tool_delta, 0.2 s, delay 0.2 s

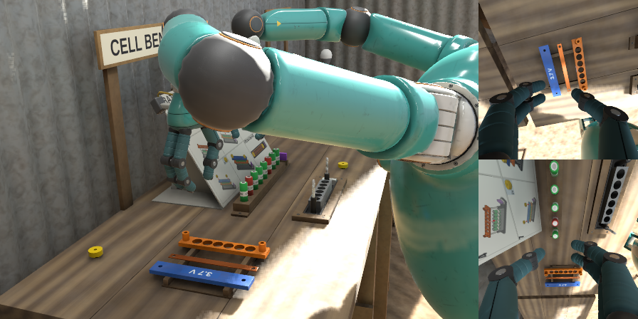R 8 290 1073, -4 99 -16, 95 -1 -30, 40, tips 0 -29 145, 12 28 147, -12 28 147. L -83 281 770, 0 100 0, 60 0 80, 39, tips 0 29 146, 12 -27 146, -12 -27 146. Base. Camera 1322, -1 31 95, 100 4 0

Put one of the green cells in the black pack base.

R485491542500512485501t500500500i500501500m500501500 L500500499500500500499t500500500i500500500m500500500 B500500500
